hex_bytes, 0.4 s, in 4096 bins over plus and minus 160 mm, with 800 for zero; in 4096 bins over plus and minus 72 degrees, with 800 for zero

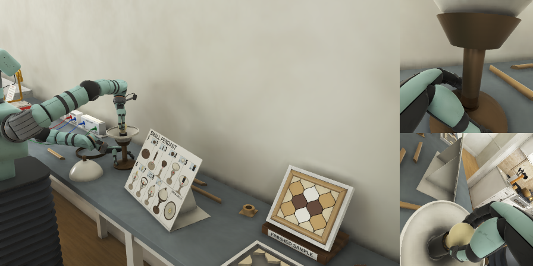R -389 626 1786, 0 100 0, 12 0 -99, 37, tips 13 14 105, 18 64 105, 3 64 106. L -391 817 1784, 59 64 -50, -70 9 -71, 81, tips 14 9 102, 18 -89 104, 4 -90 105. Base. Camera 845, 0 35 94, 100 0 0

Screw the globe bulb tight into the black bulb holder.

7FA8008057FE8015497A680478E8088028608097FB85680C8008008008008008001DB800800800800800800800800800800800800
